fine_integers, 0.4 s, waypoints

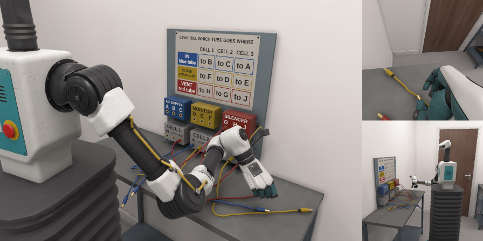R 378 -563 82, 40 -20 -89, -70 -70 -16, 11, tips 18 28 106, 17 65 108, 6 43 74, -10 40 66, -21 39 60. Base. Camera -452 -601 636, 86 37 -36, 40 -91 1
37827,-56350,8238,27798,-12052,7223,1083,1782,2848,10611,1743,6538,10773,635,4325,7443,-993,4037,6643,-2145,3937,5957,0,0,0

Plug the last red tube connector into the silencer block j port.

43644,-53874,4555,26274,-14623,6712,1129,1749,2812,10612,1730,6561,10748,630,4332,7442,-1002,4074,6589,-2171,3963,5897,6,-3,1
